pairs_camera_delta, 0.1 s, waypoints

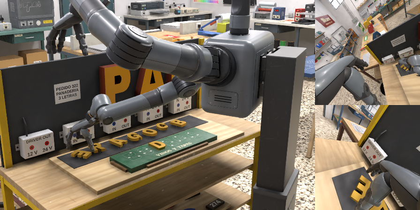R -330 179 1789, 1 95 30, -95 -9 30, 92, tips 17 -8 123, 29 101 125, 6 101 124, -13 40 66. L -287 -181 1379, 1 95 31, 88 14 -45, 96, tips 17 13 122, 29 -106 123, 6 -107 125, -18 -107 121. Camera 793, -1 -95 -31

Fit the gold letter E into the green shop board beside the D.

R: position x=+1 y=+25 z=+7 rotation rx=+0.4 ry=-0.7 rz=+0.0 grip=-1 thumb thumb_x=+0 thumb_y=+0 thumb_z=+0 index index_x=+0 index_y=-1 index_z=+1 middle middle_x=+0 middle_y=-1 middle_z=+0 ring ring_x=+0 ring_y=+0 ring_z=+0 | L: position x=+0 y=+0 z=+0
